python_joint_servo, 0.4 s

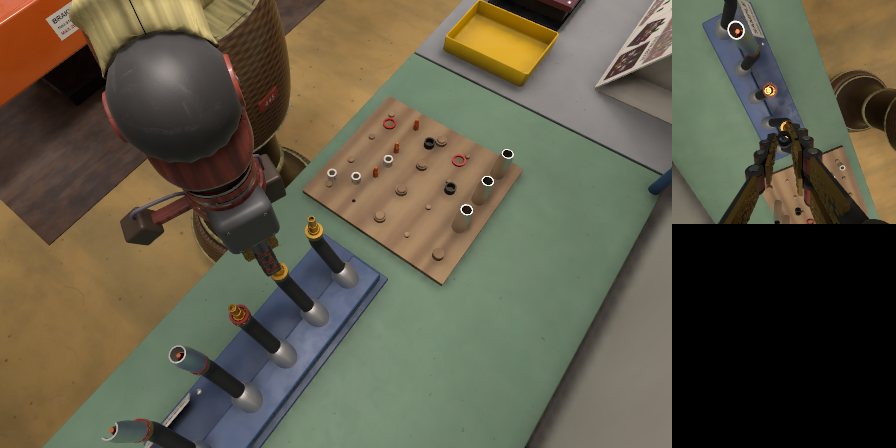R joints 34 14 29 87 1 50 -100, 513 -326 225, 0 1 -100, -91 41 1, 19. Torso joints 266. Camera 719 -423 711, -29 33 -90, 82 58 -5
arm.servo_j([0.600, 0.240, 0.512, 1.514, 0.009, 0.880, -1.753])
arm.gripper.move(0.019)
torso.move(0.266)

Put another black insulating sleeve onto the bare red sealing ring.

arm.servo_j([0.697, 0.338, 0.495, 1.420, 0.004, 0.885, -1.832])
arm.gripper.move(0.013)
